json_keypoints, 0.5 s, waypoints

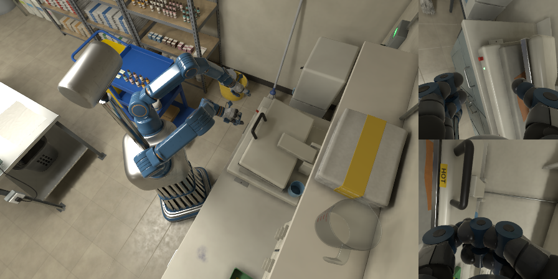R 546 -22 1291, 80 -47 -36, 32 -17 93, 0, tips 0 -27 116, 15 -20 88, -15 -20 88. L 651 247 1155, 57 -23 -79, 46 -71 53, 65, tips 0 45 116, 15 -43 117, -15 -43 117. Camera 297 -636 2383, 3 45 -89, 96 -26 -9
{"right": {"points": [449.9, 34.3, 1334.6, 543.2, -20.3, 1281.6, 549.7, -23.7, 1300.2], "thumb": [0.0, -27.1, 115.9], "index": [15.2, -19.7, 88.1], "middle": [-15.2, -19.7, 88.1]}, "left": {"points": [583.0, 274.1, 1249.6, 671.0, 216.9, 1177.5, 631.6, 277.2, 1131.9], "thumb": [0.0, 44.6, 116.1], "index": [15.2, -43.3, 117.3], "middle": [-15.2, -43.3, 117.3]}}

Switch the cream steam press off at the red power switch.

{"right": {"points": [459.9, 44.7, 1211.9, 567.9, -6.0, 1195.6, 568.6, -6.9, 1216.0], "thumb": [0.0, -27.7, 116.4], "index": [15.2, -19.8, 88.0], "middle": [-15.2, -19.8, 88.0]}, "left": {"points": [629.5, 275.1, 1084.1, 733.0, 228.2, 1026.7, 687.5, 274.3, 970.7], "thumb": [0.0, 44.8, 116.1], "index": [15.2, -43.2, 117.4], "middle": [-15.2, -43.2, 117.4]}}
